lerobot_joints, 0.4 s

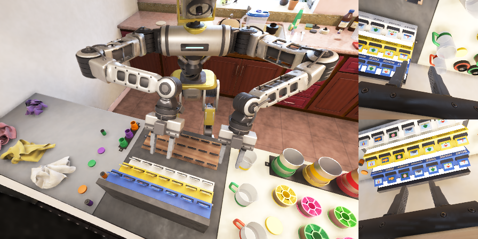R joints 101 27 -96 99 -114 86 -91, 539 -101 247, 53 -14 -84, 26 97 0, 46. L joints 97 41 -102 105 69 -63 56, 533 129 186, 48 -13 -87, 26 97 0, 46. Torso joints 389. Base. Camera 794 -10 714, -64 -7 -76, -7 100 -3
{"right_j1.pos": 100.6, "right_j2.pos": 26.7, "right_j3.pos": -96.0, "right_j4.pos": 99.1, "right_j5.pos": -114.0, "right_j6.pos": 86.0, "right_j7.pos": -91.2, "right_grip.pos": 42, "left_j1.pos": 97.0, "left_j2.pos": 40.7, "left_j3.pos": -102.1, "left_j4.pos": 104.7, "left_j5.pos": 69.0, "left_j6.pos": -62.7, "left_j7.pos": 55.8, "left_grip.pos": 42, "t1.pos": 389.3, "forward.pos": 0.0, "left.pos": 0.0, "turn_left.pos": 0.0}

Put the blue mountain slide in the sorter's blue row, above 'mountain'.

{"right_j1.pos": 101.2, "right_j2.pos": 26.8, "right_j3.pos": -95.5, "right_j4.pos": 100.0, "right_j5.pos": -113.2, "right_j6.pos": 87.0, "right_j7.pos": -90.9, "right_grip.pos": 42, "left_j1.pos": 97.0, "left_j2.pos": 40.7, "left_j3.pos": -102.1, "left_j4.pos": 104.7, "left_j5.pos": 69.0, "left_j6.pos": -62.7, "left_j7.pos": 55.8, "left_grip.pos": 42, "t1.pos": 389.3, "forward.pos": 0.0, "left.pos": -0.1, "turn_left.pos": 0.0}
